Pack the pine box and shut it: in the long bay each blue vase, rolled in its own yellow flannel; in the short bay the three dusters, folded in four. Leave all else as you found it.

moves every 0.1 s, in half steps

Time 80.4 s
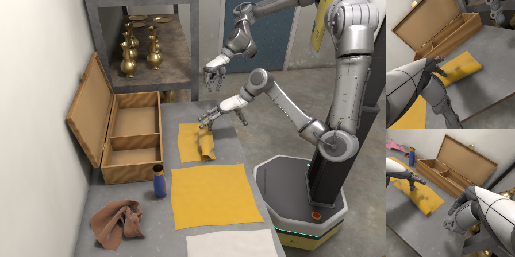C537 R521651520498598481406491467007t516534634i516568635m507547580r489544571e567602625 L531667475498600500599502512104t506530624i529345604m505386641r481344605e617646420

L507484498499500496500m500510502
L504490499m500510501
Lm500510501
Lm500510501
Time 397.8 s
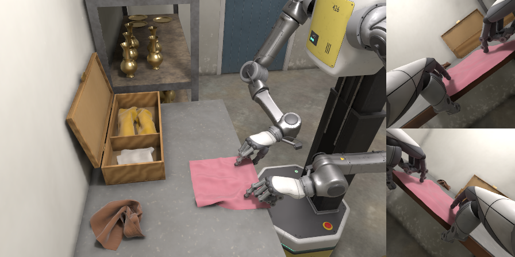C537 R547685437450584476425445464045t512508634i516593636m507547580r489543571e569644542 L552685396444583501583556499046t512492634i516407636m507453580r489457572e685643410

hold
L501498502
hold
Ri500497500 Li500503500
R503498503t500503500i500494500 L504496501t501496500i500506500
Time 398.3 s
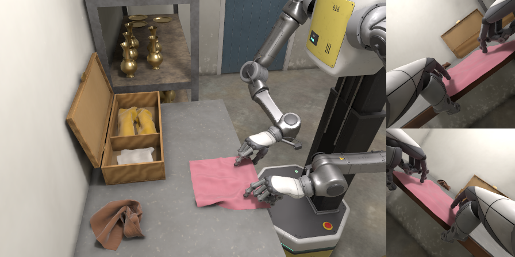C537 R547685437450584476425445464045t512508634i516593635m507547580r489543571e569644542 L551685397444583501583556499046t512492634i516407635m507453580r489457572e684643410

R505496506 L506494500i500506500
R506494506i500494500 L506494500i500506500
R505494506t500502500i500495500 L506494502t501497500i500505500
R505494504t500502500i500495500 L506494502i500505500
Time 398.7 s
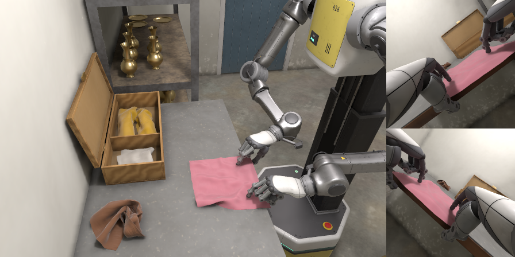C537 R548685437450584476425445464039t512511634i516585635m507547580r489543571e569644543 L552685396444583501583556499038t512488634i517415635m507453580r489457572e685642410

R505494504i500495500 L506494500t501497500i500505500
R507494504t500502500i500496500 L506494500i500504500
R505494506t500502500i500496500 L506492502t501497500i500504500
R505494506t500503500i500496500 L506492502i500504500
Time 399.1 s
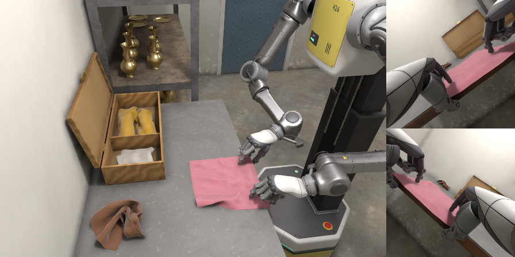C537 R548684438450584476425445464034t512513634i516580635m507547580r489543571e569644543 L553684396444583501583556499033t513485634i517420635m507453580r489457572e686641410

R505494504t501503500i500496500 L506494502t501497500i500504500
R507494504t501504500i500496500 L508494500t501496500i500504500
R505494504t501504500i500496500 L508494500t501496500i500504500
R505494506t501505500i500496500 L506494500t501496500i500504500m500500501
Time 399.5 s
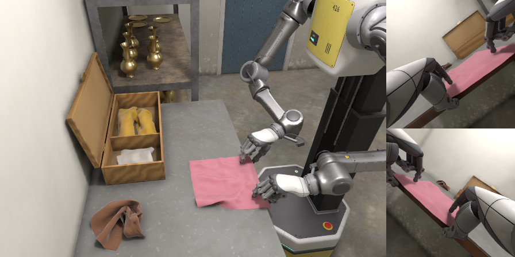C537 R549683439450584476425445464028t513517634i516576635m507547580r489543571e569645544 L555683396444583501583556499026t513481634i517425635m507453580r489457572e688640409

R505494506t501505500i500496500 L506494502t501496500i500504500
R505494504t501505500i500496500 L506494502t501496500i500504500
R505494504t501505500i500496500 L506494502t501496500i500504500
R507494504t501505500i500496500 L506492500t501496500i500504500
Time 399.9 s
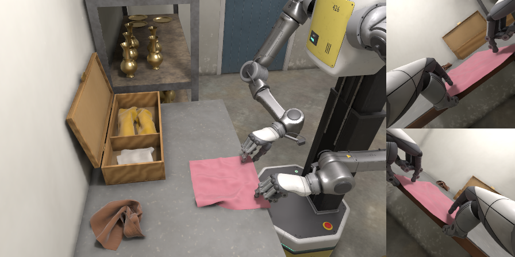C537 R550682439450584476425445464020t514523634i517571635m507547580r489543571e570645544 L555682396444583501583556499019t514477634i517429635m507453580r489457572e689640409

R506494506t501505500i500496500 L506494500t501496500i500504500
Rt501505500i500496500 L506496502t501496500i500504500
R505500504t501504500i500495500 L506500502t501496500i500504500
R505502504t501504500i500495500 L506500500i500504500
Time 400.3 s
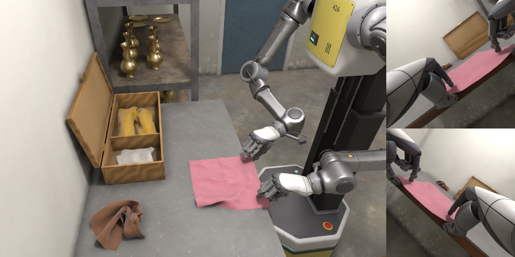C537 R551681440450584476425445464013t515528634i517567635m507547580r489543571e570645545 L556681396444583501583556499013t515472634i517434635m507453581r489457572e690639409

R506502506t501504500i501495500 L508502500t500497500i500504500
R506502506t501504500i501495500 L508502500t500496500i500504500
R505502506t501504500i501495500 L506502502i501504500
R505502504t501504500i500495500e497498497 L506500502t501496500i501505500
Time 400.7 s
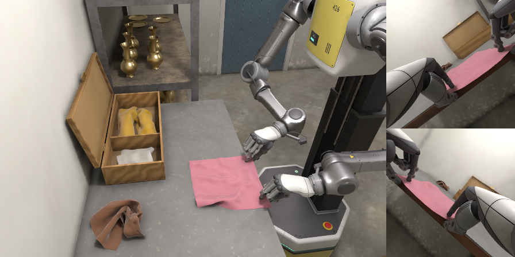C537 R552682440450583476425445464005t516533634i518562636m507547580r489543571e570645545 L558682395444583501583556499007t515469634i517438635m507453581r489457572e690638409

R505502504t501504500i500494500 L506500502t501496500i501505500
R503502505t501504500i500497499 Li501506500
R501500504t501504500 L502498501t500497500i500503499
Rt501504500 L502498501t500497501
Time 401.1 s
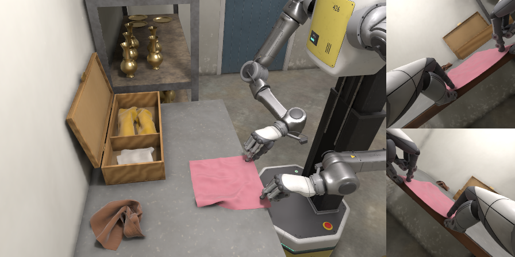C537 R553682441450583476425445464001t516538634i517562637m507547580r489543571e570645545 L558682395444583501583556499002t516464634i518439637m507453581r489457572e691638409

R499496502t500504500 L501496502t501497501
Rt500504500 Lt501496500
Rt500504500 L501496502t501494500
R501496502t501504500 Lt501494500
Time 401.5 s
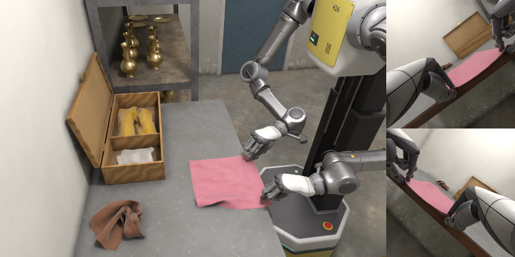C537 R552682441450584476425445464000t517542634i517560636m507547580r489543571e570645545 L558681395444583501583556499000t517460634i517441636m507453581r489457572e691638409

Rt501504500
Rt501504500 Lt501494500
Rt501505500 Lt501494500
Rt501506500 Lt501494499
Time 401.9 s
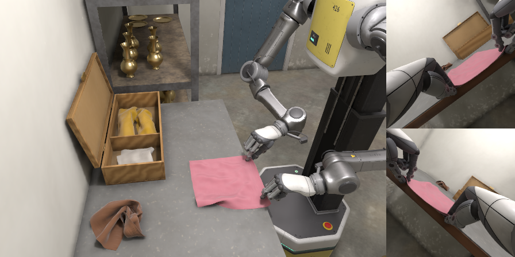C537 R552681441450584476425445464000t518545635i517561636m507547580r489543571e570645545 L558681395444583501583556499000t517456636i517439636m507453581r489457572e691638409

Rt501509497i502490497m500500499r500500499 Lt501490496i502511497m500500498r500500499
Rt502517493i503481493m500500496r500500497 Lt502482493i503520493m500500496r500500497
Rt503523489i505474489 Lt503476490i505525490
Rt503523490m500500496r500500497 Lt503476490m500500497r500500497
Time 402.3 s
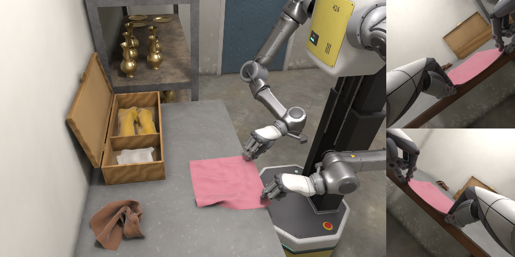C537 R552681441450584476425445464000t518546635i517560636m507547577r489543569e570645545 L558681395444583501583556499000t517455635i517440636m507453577r489457569e691638409

Rt503524490m500500497r500500497 Lt503476490m500500497r500500497
Rt503524490m500500497r500500497 L502498501t503476490i505524490m500500497r500500497
Rt503524490m500500497r500500497 Lt503476490m500500497r500500497
Rt503524490m500500497r500501497 Lt503476490m500500497r500499497
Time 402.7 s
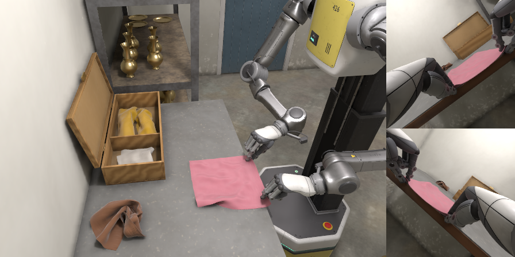C537 R552681441450583476425445464000t518546635i517560636m507547573r489543565e570645545 L558681395444583501583556499000t517455635i517441636m507453574r489457566e691638409

Rt503524490m500500497r500501497 L501496502t503475490m500500497r500499497
R499492502t503524490m500500497r500501497 L499492502t503475490m500500497r500499497
R498484501499502502500t503524490m500500497 L498484501t503475490m500500497r500499497
R494470500t503524490m500501497r500501498 L494470500499500502500t503475490m500500497
